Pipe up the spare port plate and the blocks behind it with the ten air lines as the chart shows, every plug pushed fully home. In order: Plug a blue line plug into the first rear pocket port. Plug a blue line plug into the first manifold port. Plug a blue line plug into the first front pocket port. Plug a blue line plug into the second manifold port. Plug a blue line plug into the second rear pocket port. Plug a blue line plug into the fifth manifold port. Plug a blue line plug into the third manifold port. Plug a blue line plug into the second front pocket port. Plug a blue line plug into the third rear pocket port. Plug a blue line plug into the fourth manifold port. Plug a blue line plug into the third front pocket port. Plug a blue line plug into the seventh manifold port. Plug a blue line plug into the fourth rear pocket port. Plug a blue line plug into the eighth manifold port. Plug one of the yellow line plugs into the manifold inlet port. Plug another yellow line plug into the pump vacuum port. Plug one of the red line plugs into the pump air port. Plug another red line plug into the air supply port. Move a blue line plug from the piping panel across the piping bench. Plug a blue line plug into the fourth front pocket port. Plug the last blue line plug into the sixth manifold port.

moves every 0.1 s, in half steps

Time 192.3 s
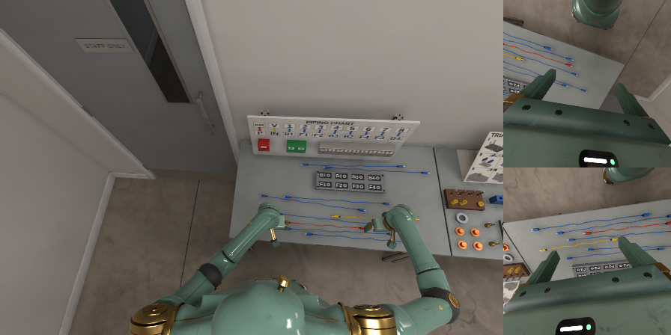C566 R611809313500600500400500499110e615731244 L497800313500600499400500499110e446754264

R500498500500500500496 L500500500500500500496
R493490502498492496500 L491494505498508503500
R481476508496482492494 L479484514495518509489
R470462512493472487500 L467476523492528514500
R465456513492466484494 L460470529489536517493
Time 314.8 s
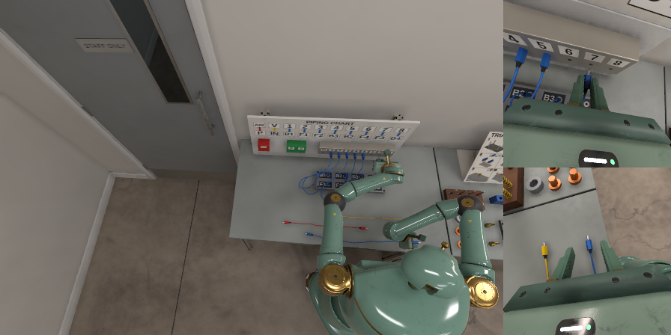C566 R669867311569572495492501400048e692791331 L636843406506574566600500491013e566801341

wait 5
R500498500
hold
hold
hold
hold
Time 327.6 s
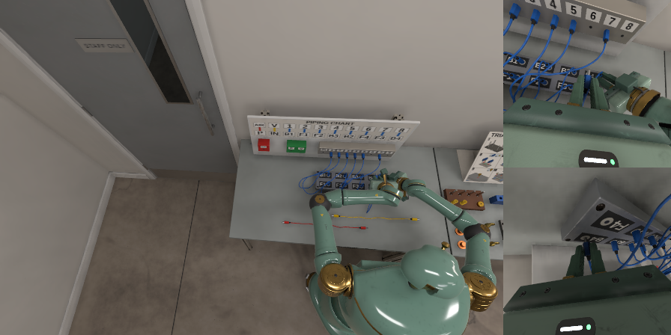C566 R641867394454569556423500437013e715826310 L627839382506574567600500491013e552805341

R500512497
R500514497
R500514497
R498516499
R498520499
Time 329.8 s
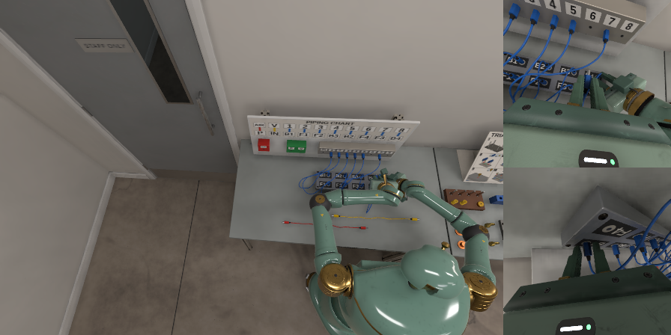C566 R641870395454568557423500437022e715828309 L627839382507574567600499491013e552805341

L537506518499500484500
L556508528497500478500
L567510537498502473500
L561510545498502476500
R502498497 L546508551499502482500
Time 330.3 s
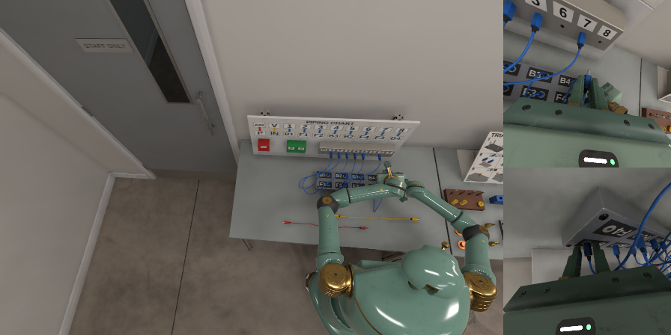C566 R641870395454568557423500437022e715828309 L642842392521573565598480491013e560809340

R511484486 L527504556501502488500
R522466472 L513502555502500494500
R534448456 L509500545
R541440443498498496503 L504500534501500498500
R543454437489492484500 L503498520
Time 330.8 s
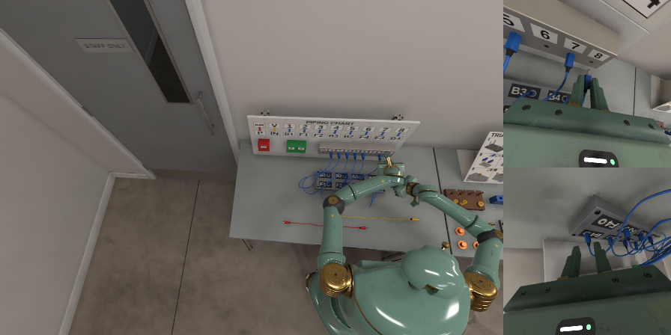C566 R650859384455570556423502436025e725823304 L645843405524572565597476491013e566808339

R540474435482484471503 L500498510
R535494439478480463500
R532506446478478460504
R528512451476478459500 L498500499
R528514451475478458503
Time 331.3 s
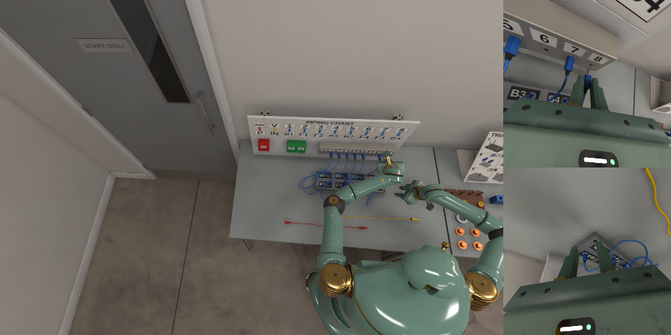C566 R659859369476591534439513422035e730812305 L645843405524572565597476491013e567808339

R528512451475478458500
R528510451476478459503
R530510452477478457500
R530510452476478456503
R530508452475480458500
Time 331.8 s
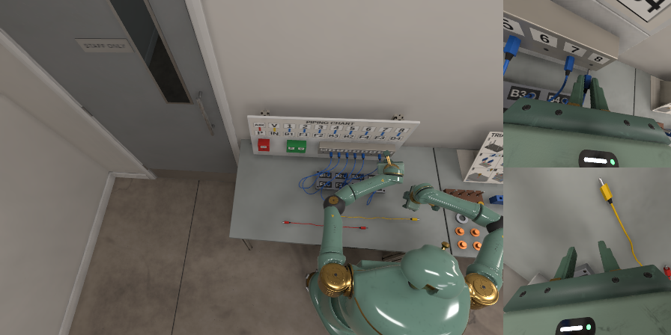C566 R667862356509599512462514409041e725804312 L645843405524572565597476491013e567808339

R530508452476480459504
R531506453477478457500
R531504453476478456503
R530506455476480456500
R526512460478482460500
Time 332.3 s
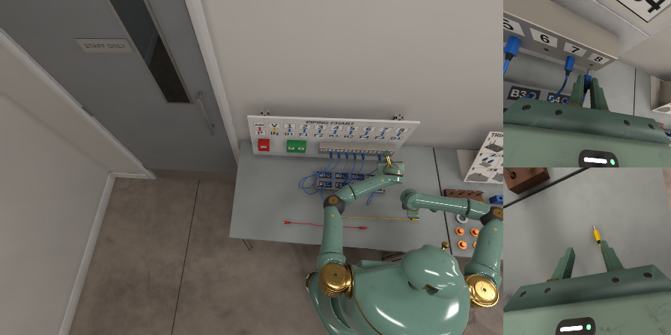C566 R675864344545589497485505401048e717797320 L645843405524572565597476491013e567808339

R519522472484486472500
R511528483491492485500
R506520492
R502506497500500497500
hold
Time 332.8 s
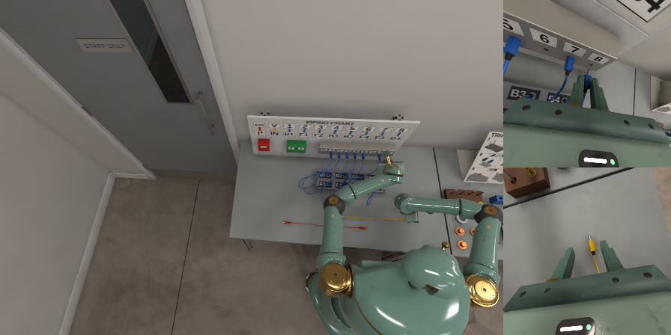C566 R677869341554584495490500401048e712798322 L645843405524572565597476491013e567808339

hold
hold
L502498501
R498500499 L505498504
L504498505
L502498507
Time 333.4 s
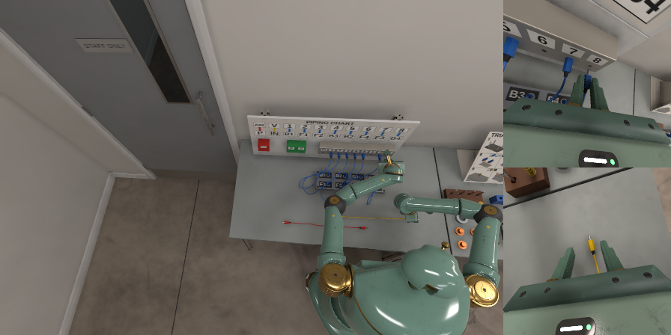C566 R677869341554584495490500401048e712798323 L646843406524572565597476491013e568807339

L501498508
L501498508
L500500510
L500500510
L500500510
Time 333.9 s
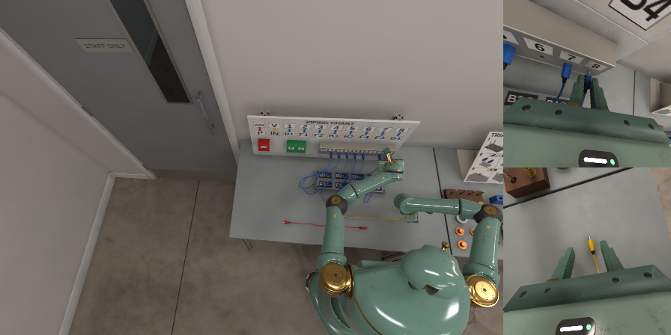C566 R677869341554584495490500401048e712798323 L646843409524572565597476491013e570807339

L501500511
L500500513
L500500513
L501500516
L501500518
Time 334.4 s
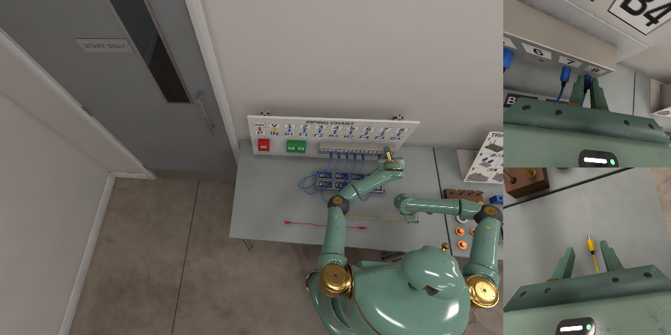C566 R677868341554584495490500401048e712798323 L647843411524573564597476491013e571806339

L501500521
L502500501500500500500
hold
hold
hold
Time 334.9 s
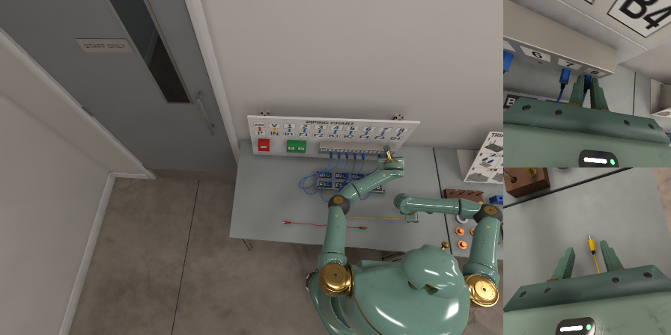C566 R677869341554584495490500401048e712798323 L647843411524573564597476491013e572806339

hold
hold
hold
L500500503500500500515
L500500503500500500509
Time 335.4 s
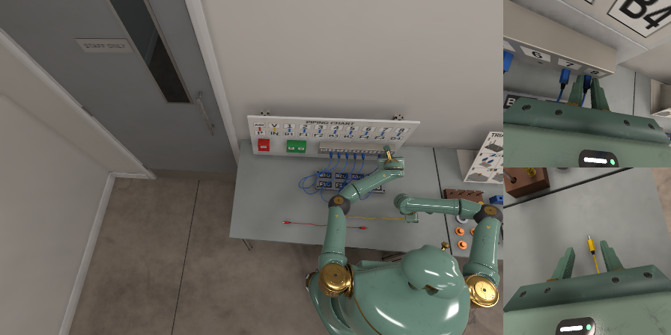C566 R677869341554584495490500401048e712798323 L647843411524573564597476491028e572806339

L500500500
hold
hold
hold
L500496497
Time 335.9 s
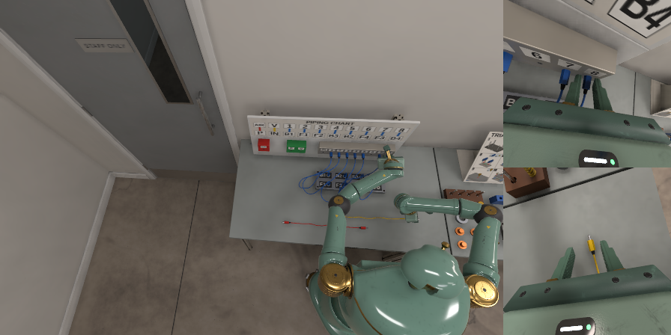C566 R677869341554584495490500401048e712798323 L647843412524573564597476491022e572806339

L493480482
L486462466
L472452448500494500500
L456454433496486502500
L439470425493474502500
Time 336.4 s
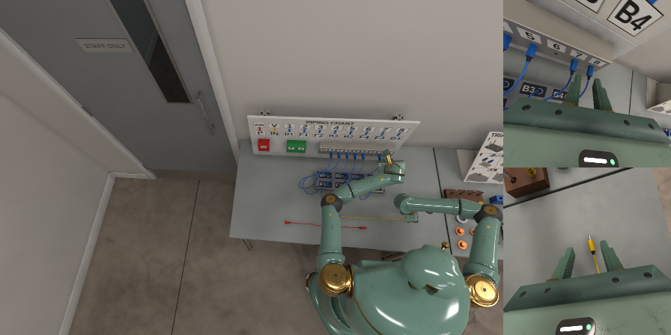C566 R677869341554584495490500401048e712798323 L641834401521573565597476496022e562804340

L428488424491464505500
L420500423489458507500e466488504
L419502425489456507500
L418502424489456507500
L419504422488456506500
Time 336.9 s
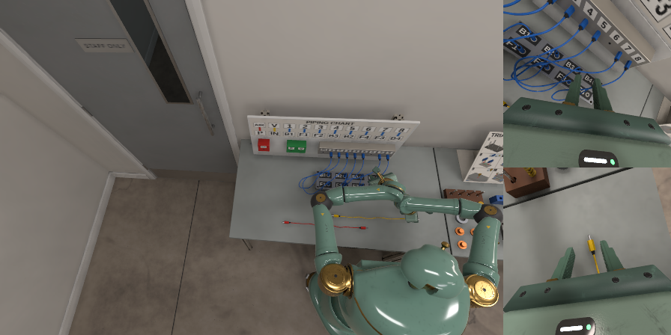C566 R677869341554584495490500401048e712798323 L620832380495578562592480533022e552801341

L420504420488456506500
L420504420487456507503
L419512422488456509500
L420526423488454509507
L428546429487454507500
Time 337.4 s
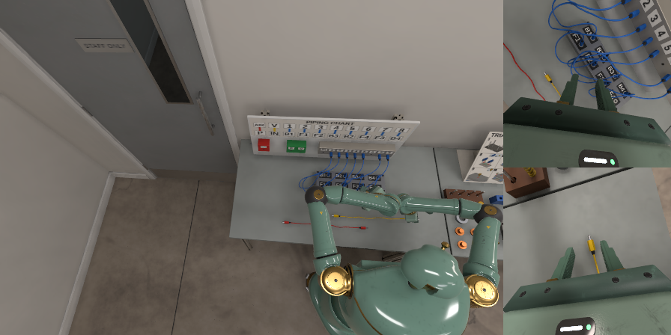C566 R677869341554584495490500401048e712798323 L599836359469582547573489568033e545781341

L439564438488458506508
L452580450489462504500
L463588459490468503508e502548504
L472590468492472504500e502560504
L477584474495476504500e504558501
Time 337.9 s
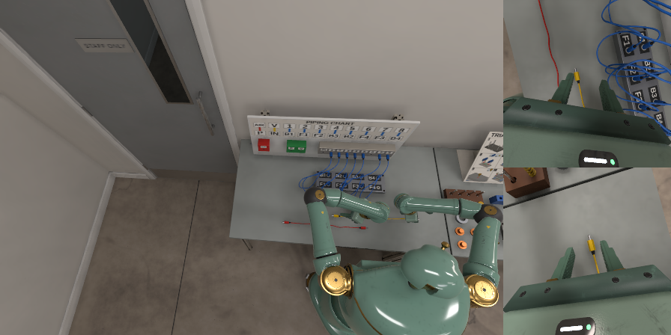C566 R677869341554584495490500401048e712798323 L587857347453584527547498588049e545788342

L486566482496486502500e501548498
L495544491497494500500e500538497
L498526496
L501512498
hold
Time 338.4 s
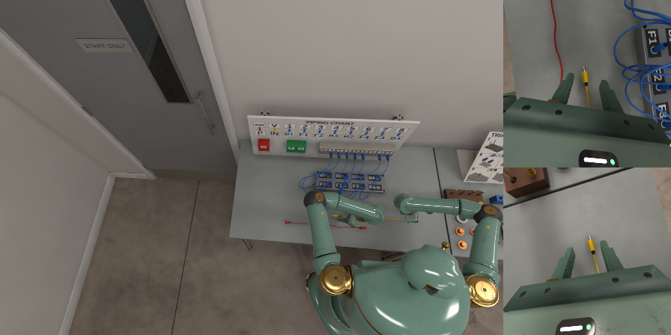C566 R677869341554584495490500401048e712798322 L585869344450584522540500592049e545797341

L500500500
hold
hold
hold
R503518492500494500474 L492516501500494500478
R504536488500490500500 L485536503500488500500
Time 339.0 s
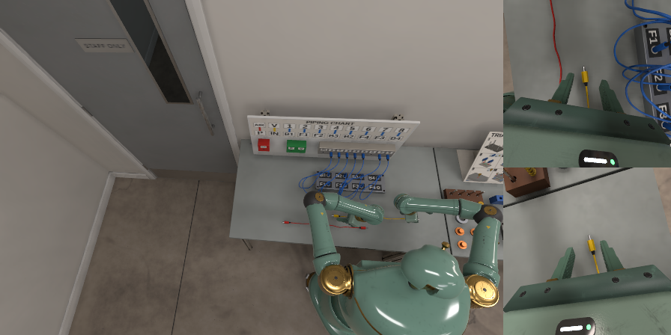C566 R677870341554584496491500400041e712799322 L584870345450584521539500592047e545798341

R507542491500492500500 L485540506
R509536495500496500500 L489536504
R507526498 L494524501501498498500
R501514498500500500478 L497514500501498498474
L500506500500500500500
